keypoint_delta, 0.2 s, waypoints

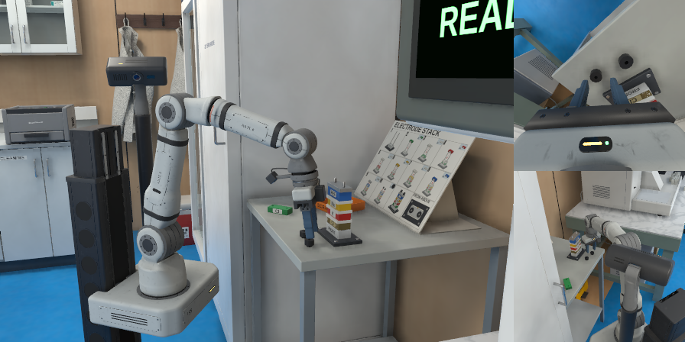R 134 388 1068, 14 99 -4, 31 0 95, 40. Base. Camera 430, 0 21 98, 100 2 0

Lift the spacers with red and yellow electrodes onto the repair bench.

R491487510541492458535491542 B500500500
